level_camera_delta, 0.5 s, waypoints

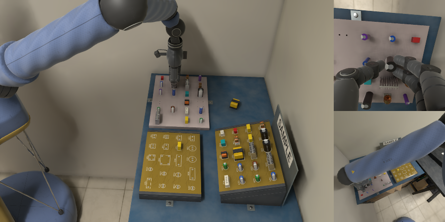R 36 889 1188, 0 100 4, 5 -4 100, 16, tips 0 -20 176, 15 18 178, -15 19 178. Base. Camera 928, 0 67 74, 100 0 0

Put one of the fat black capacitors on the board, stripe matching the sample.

R500498500500500500484t500504499i500497500m500498499 B500500500
